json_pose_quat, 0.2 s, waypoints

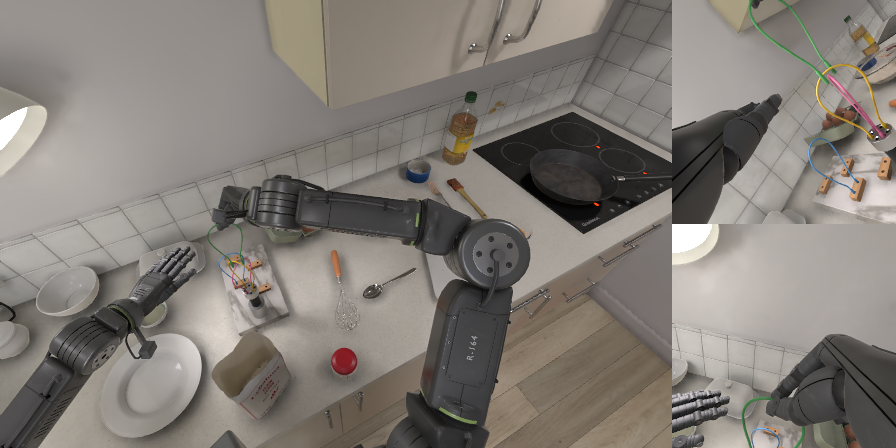R 551 -70 379, 22 55 -81, 97 -14 17, 0, tips 13 33 105, 14 45 106, 5 37 60, -8 34 53, -18 33 49. L 558 62 222, 34 -33 -88, -62 62 -47, 25, tips 47 -87 62, 23 -121 81, 3 -129 86, -15 -122 82, -33 -101 75. Base. Camera 78 -89 836, 60 -28 -75, -46 -89 -4
{"right": {"position": [0.551, -0.070, 0.379], "rotation": [0.132, -0.702, -0.641, -0.281], "gripper": 0.000, "thumb": [0.013, 0.033, 0.105], "index": [0.014, 0.045, 0.106], "middle": [0.005, 0.037, 0.060], "ring": [-0.008, 0.034, 0.053], "little": [-0.018, 0.033, 0.049]}, "left": {"position": [0.558, 0.062, 0.222], "rotation": [0.094, -0.372, 0.896, -0.225], "gripper": 0.025, "thumb": [0.047, -0.087, 0.062], "index": [0.023, -0.121, 0.081], "middle": [0.003, -0.129, 0.086], "ring": [-0.015, -0.122, 0.082], "little": [-0.033, -0.101, 0.075]}, "base": [0.000, 0.000, 0.000]}

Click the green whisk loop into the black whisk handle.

{"right": {"position": [0.551, -0.070, 0.340], "rotation": [0.131, -0.703, -0.639, -0.283], "thumb": [0.013, 0.037, 0.104], "index": [0.014, 0.044, 0.105]}, "left": {"thumb": [0.046, -0.088, 0.062], "index": [0.023, -0.121, 0.080], "ring": [-0.014, -0.121, 0.082], "little": [-0.033, -0.102, 0.072]}}
